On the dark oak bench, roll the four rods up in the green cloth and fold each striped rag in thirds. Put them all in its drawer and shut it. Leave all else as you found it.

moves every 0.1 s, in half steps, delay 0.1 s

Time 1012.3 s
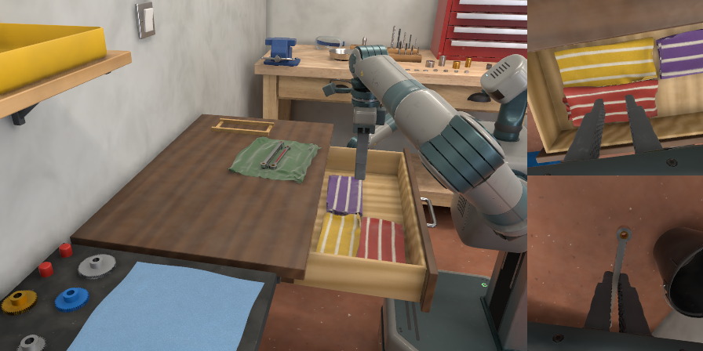C526 R585729658487597520401489489010e662635685 L558616483503600497522502598030e577566404

R502456499e497458499 Le489476494
R501452497e497456499 Le489474494
R499450498e497454499 Le489472494
R500448500e497452499 Le489472494
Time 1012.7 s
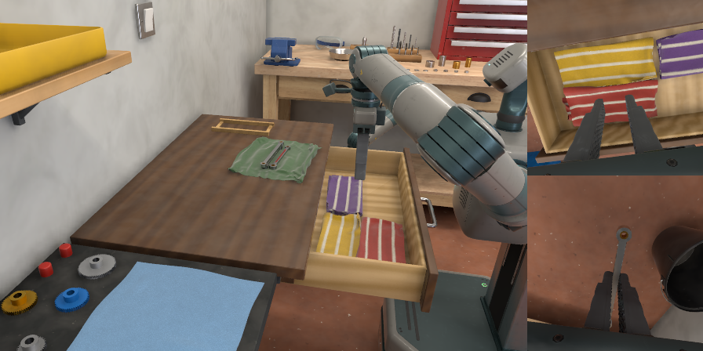C526 R585722658487597520401489489010e662628685 L558616483503600497522502598030e576562403

R500446500e498450501 Le489472494
R502442499e500448500 Le489472494
R502440499e500448500 Le487470495
R502438499e498446501 Le485468495
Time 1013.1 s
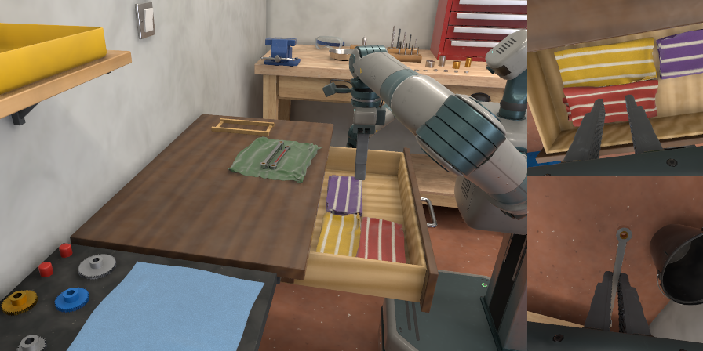C526 R585713658487597520401489489010e663619685 L558616483503600497522502598030e574557402

R501438497e497444499 Le485468495
R499438498e497442499 Le486468497
R502438499e498444501 Le486468497
R502436499e498442501 Le486468497
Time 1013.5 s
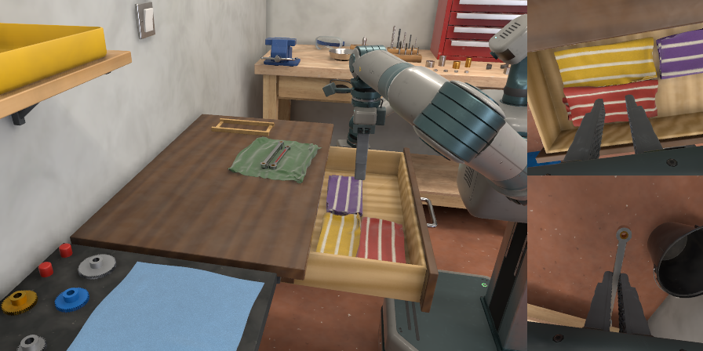C526 R585703658487597520401489489010e663610685 L558616483503600497522502598030e572551401

R502436499e500442500 Le486468497
R500438500e498442501 Le487468499
R500442500e497446499 Le487470499
R502446499e497448499 Le485472500
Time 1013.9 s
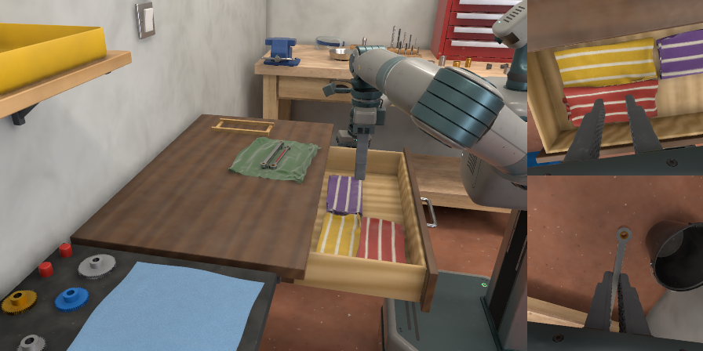C526 R585693658487597520401489489010e663600686 L558617483503600497522502598030e570546401

R501444497e497448499 Le485470500
R501442497e497446499 Le486470502
R501444497e497448499 Le486470502
R502444499e497446499 Le486472502
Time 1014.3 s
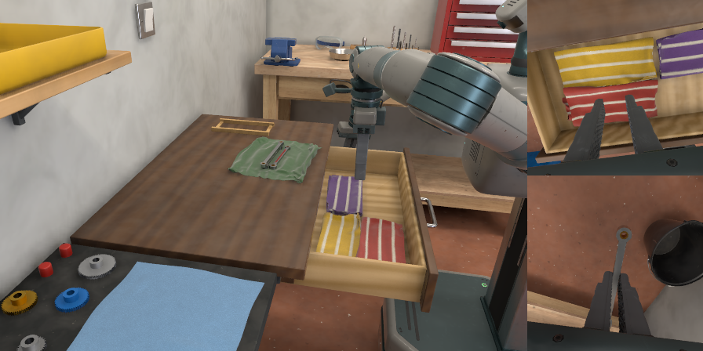C526 R585685658487597520401489489010e663594685 L558616483503600497522502598030e568542401

R502444499e497446499 Le486472502
R500444500e497446499 Le486472502
R500444500e496448500 Le484472504
R500446500e496448500 Le484472504
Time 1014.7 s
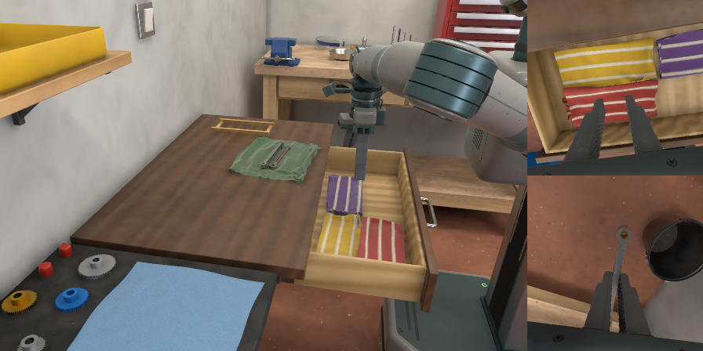C526 R585676658487597520401489489010e663582686 L558617483503600497522502598030e565536401

R501450497e496448500 Le484472504
R501454497e496448500 Le484472504
R501456497e496454500 Le486476504
R502458499e496458500 Le489480505
